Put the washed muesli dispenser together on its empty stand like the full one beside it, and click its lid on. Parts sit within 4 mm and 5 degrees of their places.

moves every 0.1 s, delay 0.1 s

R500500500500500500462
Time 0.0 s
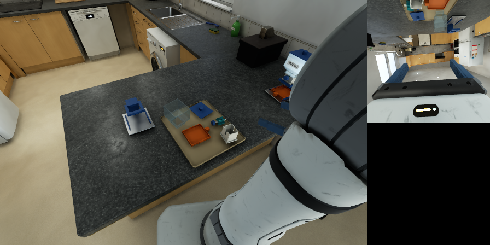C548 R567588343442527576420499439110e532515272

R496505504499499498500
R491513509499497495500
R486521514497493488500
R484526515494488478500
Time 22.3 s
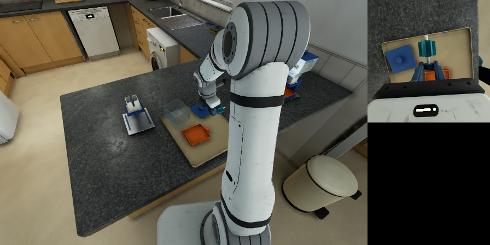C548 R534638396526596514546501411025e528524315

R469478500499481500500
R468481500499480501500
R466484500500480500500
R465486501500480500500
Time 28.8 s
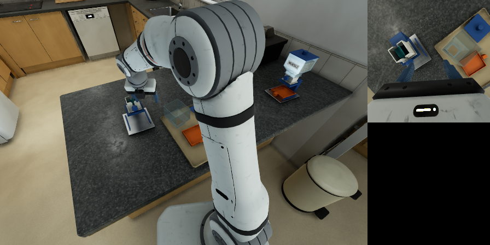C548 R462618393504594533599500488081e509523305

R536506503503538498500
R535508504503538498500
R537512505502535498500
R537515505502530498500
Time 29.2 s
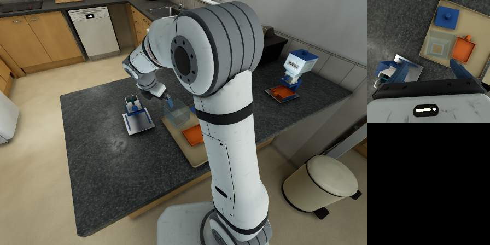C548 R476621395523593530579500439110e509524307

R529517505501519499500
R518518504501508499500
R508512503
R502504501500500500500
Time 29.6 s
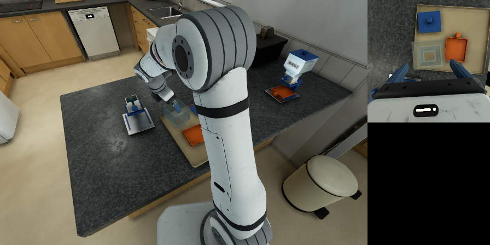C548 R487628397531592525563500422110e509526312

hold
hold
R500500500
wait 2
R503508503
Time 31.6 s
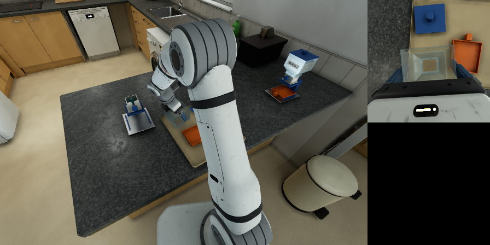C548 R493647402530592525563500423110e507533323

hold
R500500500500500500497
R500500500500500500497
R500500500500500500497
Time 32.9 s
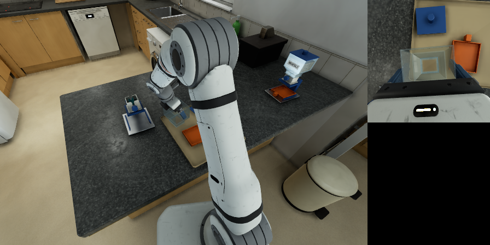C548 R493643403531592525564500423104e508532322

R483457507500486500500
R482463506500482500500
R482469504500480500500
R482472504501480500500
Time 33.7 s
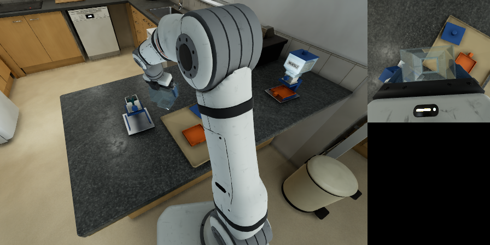C548 R478616407516592536592500460104e511525311

R474478500500480500500
R473478500500480501500
R473479500500480501500
R473480500500481500500
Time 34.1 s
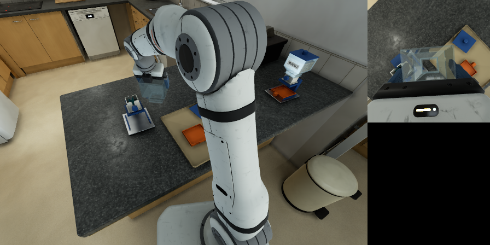C548 R467607407505592539599500488104e511524308

R472482500500480500500
R471483499500480500500
R470485499500480500500
R468488499500481500500
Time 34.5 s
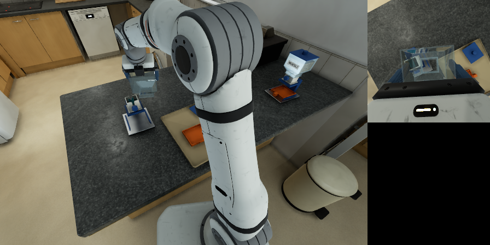C548 R456600407494592539599500516104e509525308

R462497499500483501500
R459507499500485501500
R470517499500491500500
R486520500
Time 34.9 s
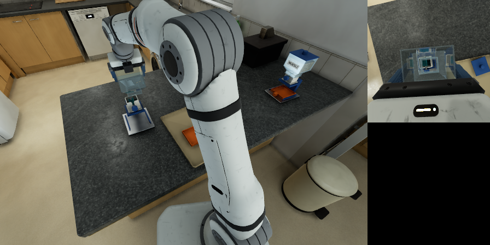C548 R441598407484592536592500540104e504527312

R497514500
hold
hold
hold
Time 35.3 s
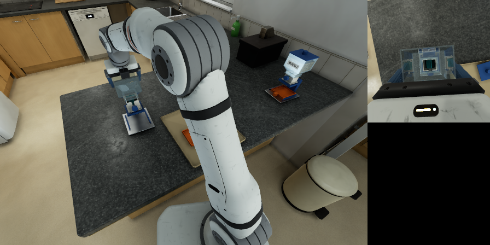C548 R437604407483592536591500542104e501529314

hold
hold
R501503500
R501507500
R501513500
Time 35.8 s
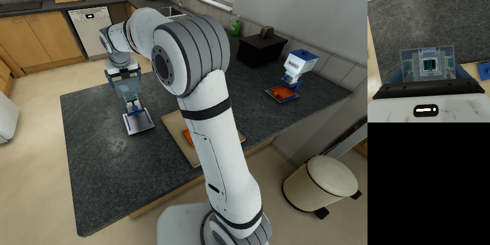C548 R437605407483592536591500542104e501529314

R500516500
R500515500
R500511500
R501506500
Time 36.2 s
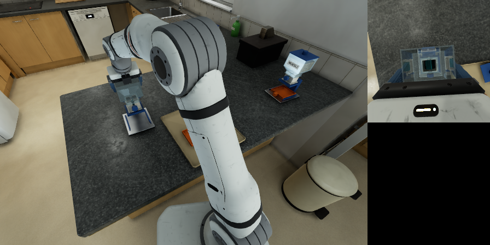C548 R437611407483592536591500542104e501530315

hold
hold
R500501500500500500500
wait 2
R500502500499500500506
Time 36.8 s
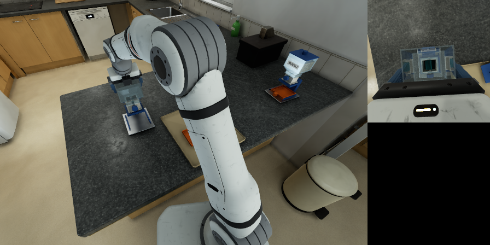C548 R437611407483592536591500542104e501530315

hold
hold
hold
hold
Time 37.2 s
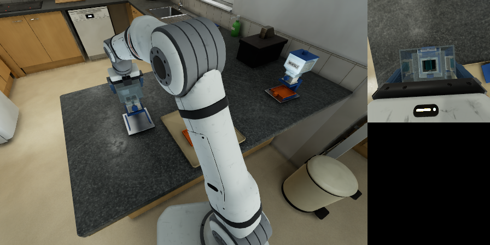C548 R437612407483592536591500542110e500530315

hold
hold
R502490497
R504479492
R507466487
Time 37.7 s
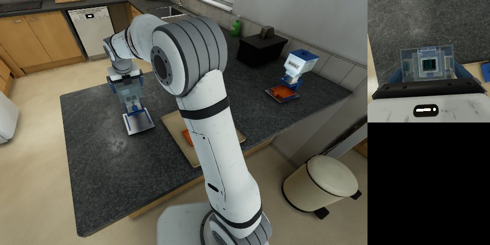C548 R438610407483592535591500542110e501530314

R510461483
R520464483500498500500
R531475483500496500460
R542494487500492500460
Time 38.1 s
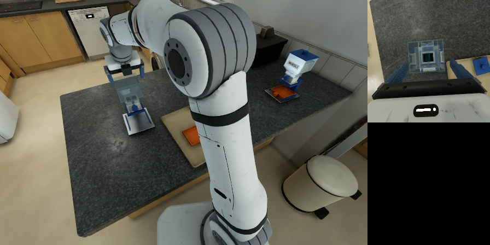C548 R444595400482592535590500544110e507524307

R545510491500487500460
R542519495500483500460
R537519496500481500460
R533519496500480499460
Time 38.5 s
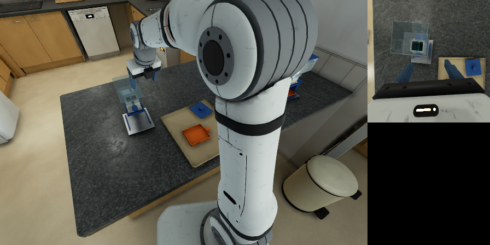C548 R461599396475592532580501561077e517520299

R532518497500480499466
R531519497500480499500
R531519497500480499500
R531520497500480499500
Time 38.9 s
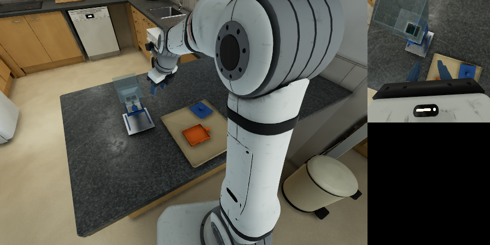C548 R474607395468592524560500580041e522519299

R531519497500480499500
R532520497500480500500
R532519497500480500500
R532519497500480499500
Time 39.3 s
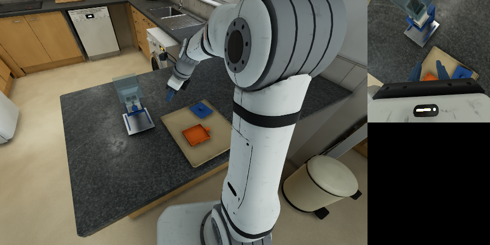C548 R487615394463592514535500594038e526520303

R532519497500480499500
R532520496500480499500
R532520496500480499500
R532519497500480499500
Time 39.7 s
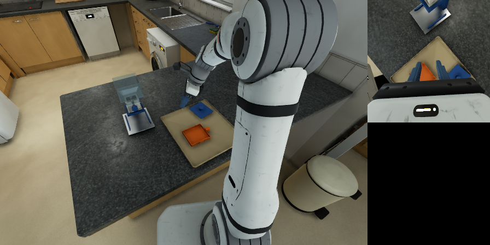C548 R500623392462592503507500600038e529522309

R532519498500481499500
R533520497500481500500
R533521496500480500500
R535523496501480499500
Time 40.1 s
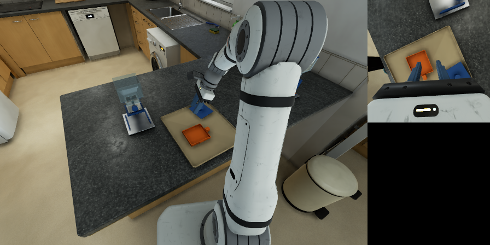C548 R514631391462592492479500598038e533525316

R538526497501481499500
R539531497500485499500
R537533497500490500500
R526530498500495500500
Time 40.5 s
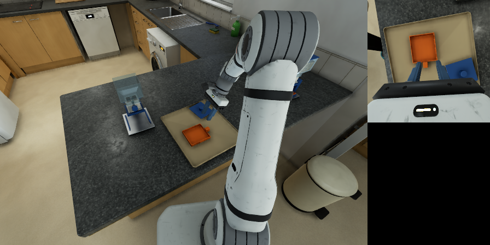C548 R529643389466593484456500590038e538530325

R514524498
R504514499
hold
hold
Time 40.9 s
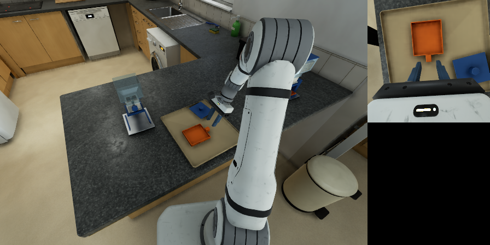C548 R534651388466592483454500589038e542534330

R500499500
hold
hold
R498508498
R495517497
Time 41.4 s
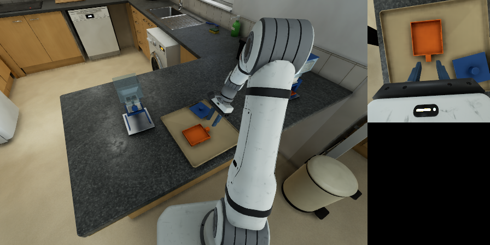C548 R534651389466593483454500589038e542534331

R493523496
R492522496
R493518496
R495513497
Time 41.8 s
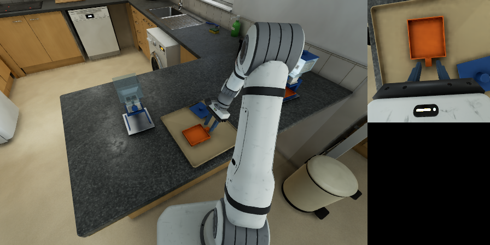C548 R531660387466593483454500589038e542537334

R498508498
hold
hold
hold
R500500500500500499500
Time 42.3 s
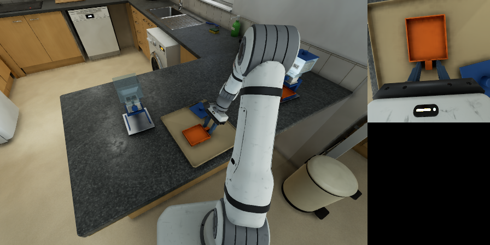C548 R531663386466593483454500589038e541538336

hold
hold
R500499500
hold
hold
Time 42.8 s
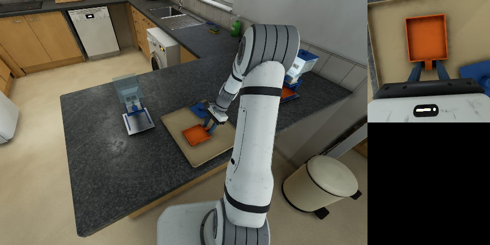C548 R531663386467593483454500589038e541538336

R500500500500500500462
hold
hold
hold
hold
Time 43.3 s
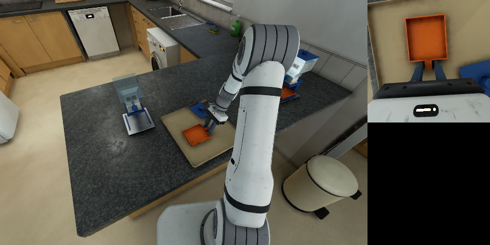C548 R531663386467593483454500589023e541538336

hold
hold
hold
R500489500
R500477499
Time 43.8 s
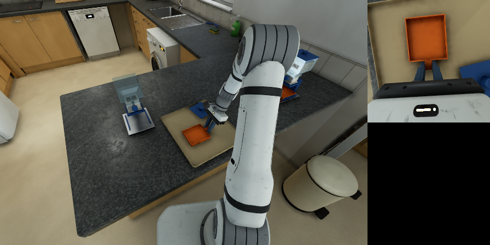C548 R531663386467593483454500589017e541538336

R498463499500502500500
R496453498500504501500
R492448496500509501500
R487448493500514500500
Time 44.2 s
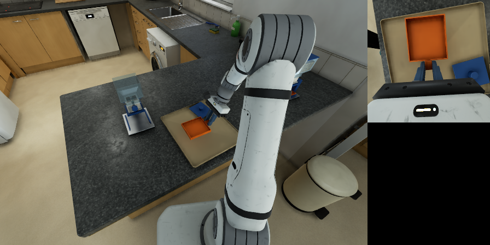C548 R530647386466593485457500590017e540532327

R482454491499517500500
R479461491500519501500
R475469489500520501500
R472474487500520500500
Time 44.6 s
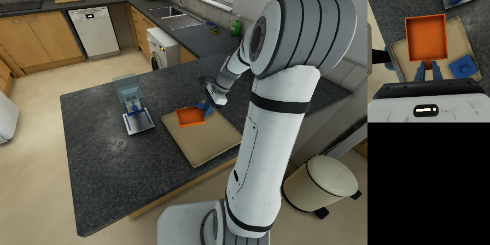C548 R522629383463593494482499598017e537523311

R468480485499519500500
R467486484499519501500
R465491483500519501500
R464494482500520501500
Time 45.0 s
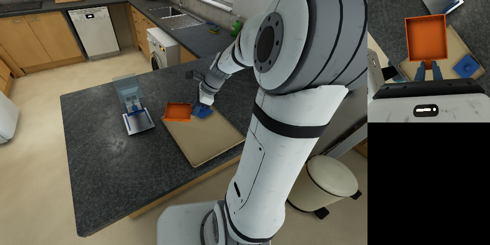C548 R509621377463593504510500600017e533518297

R464498482500520500500
R465501483500520500500
R465503482500519501500
R465504482500519501500
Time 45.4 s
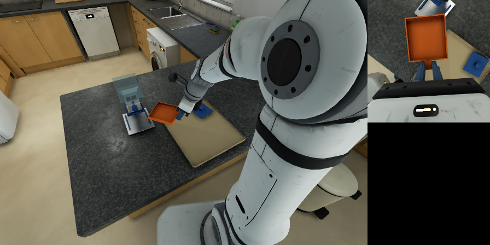C548 R494621370466593514537499593017e530516286

R465507483500520501500
R465510485499520501500
R467513486499519501500
R469516488500519500500
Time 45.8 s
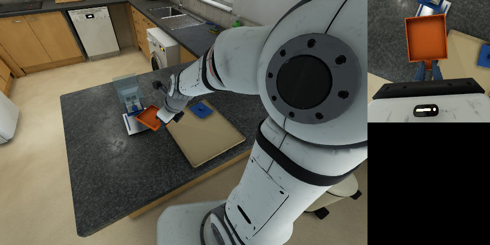C548 R479624363471593523561500579017e529515281

R473519490500518500500
R475521492500517501500
R479523494500516501500
R481526496500515501500
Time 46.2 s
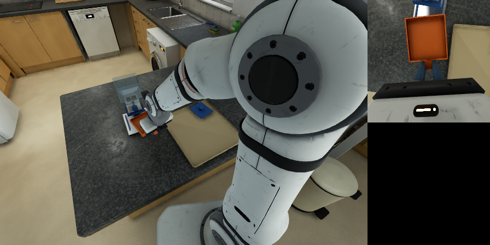C548 R468633359477593530579499562017e524516285

R483530498500513500500
R485534500500512500500
R488537503500510500500
R490539504500507501500
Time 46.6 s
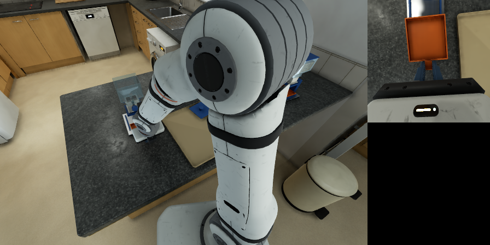C548 R461646359483593533588499547017e514519294

R493534505
R496526504
R499514503
hold
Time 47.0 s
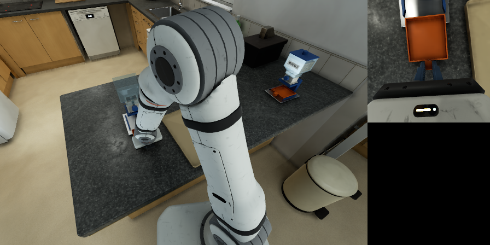C548 R459659360484593534590500543017e503525304

hold
hold
hold
hold
R497500506
